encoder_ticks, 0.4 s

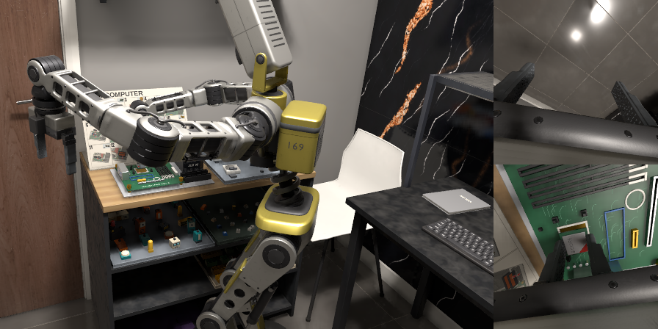R joints 76 27 -89 69 80 -81 0, 538 -160 55, 0 0 -100, -67 74 0, 30. L joints 122 68 -102 81 -81 109 -98, 432 444 332, 0 0 -100, -92 38 0, 110. Torso joints 405. Base. Camera -227 1270 798, 22 -88 -41, -96 -27 7
2911,2352,1041,2829,2960,1126,2050,30,3435,2817,884,2973,1131,3287,928,110,405,0,0,2048

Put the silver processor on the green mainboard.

2904,2349,1040,2824,2956,1134,2045,1,3434,2817,884,2973,1131,3286,928,110,405,0,0,2048
